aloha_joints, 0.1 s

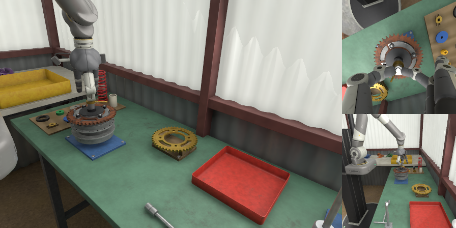R joints 2 12 29 125 -22 52 -54, 433 171 931, 0 0 -100, 30 95 0, 11, tips 0 -20 158, 30 103 173, 0 15 160, -30 103 173. Torso joints 705. Base. Camera 140 -581 1243, 61 66 -44, 75 -66 5
[0.042, 0.210, 0.511, 2.190, -0.386, 0.905, -0.936, 0.07, 0.000, -0.020, 0.158, 0.030, 0.103, 0.173, 0.000, 0.015, 0.160, -0.030, 0.103, 0.173, 0.705, 0.000, 0.000, 0.000]

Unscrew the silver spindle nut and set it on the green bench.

[0.097, 0.216, 0.572, 2.196, -0.409, 0.900, -1.340, 0.00, 0.000, -0.012, 0.154, 0.030, 0.109, 0.170, 0.000, -0.001, 0.151, -0.030, 0.109, 0.170, 0.705, 0.000, 0.000, 0.000]
